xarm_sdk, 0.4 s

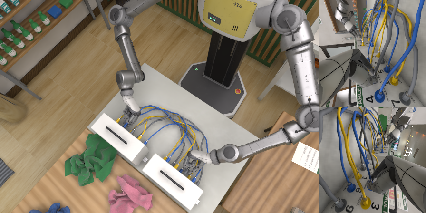R 712 -181 110, 82 -3 -57, 4 100 0, 1, tips 17 38 134, 17 62 136, 7 49 68, -12 47 60. L 741 198 109, 82 -8 -57, 9 100 0, 1, tips 17 -38 134, 17 -62 136, 7 -49 68, -11 -47 60. Base. Camera 853 227 1252, -25 -26 -93, -56 83 -8
right.set_servo_cartesian([712.2, -180.6, 109.6, 179.9, 54.9, 177.5])
right.set_gripper_position(8)
right.move_thumb(16.6, 38.3, 133.8)
right.move_index(17.4, 62.2, 135.9)
right.move_middle(7.4, 48.7, 67.8)
right.move_ring(-11.5, 46.8, 60.2)
left.set_servo_cartesian([740.9, 197.7, 109.1, 180.0, 55.2, 174.7])
left.set_gripper_position(7)
left.move_thumb(16.6, -38.5, 133.8)
left.move_index(17.3, -62.4, 136.0)
left.move_middle(7.3, -48.7, 67.6)
left.move_ring(-10.8, -47.3, 60.0)
base.move(0.0, 0.0, 0.0)

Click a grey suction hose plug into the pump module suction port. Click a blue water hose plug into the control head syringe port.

right.set_servo_cartesian([725.3, -182.5, 110.8, 179.9, 55.0, 177.5])
right.set_gripper_position(0)
right.move_thumb(21.5, 74.0, 115.8)
right.move_index(24.4, 26.2, 115.9)
right.move_middle(7.3, 48.8, 68.0)
right.move_ring(-11.5, 46.8, 60.3)
left.set_servo_cartesian([753.5, 198.4, 111.0, 180.0, 55.3, 174.7])
left.set_gripper_position(0)
left.move_thumb(23.5, -75.1, 115.9)
left.move_index(25.0, -25.4, 116.0)
left.move_middle(7.3, -48.7, 67.8)
left.move_ring(-10.8, -47.2, 60.1)
base.move(-0.1, 0.0, 0.0)
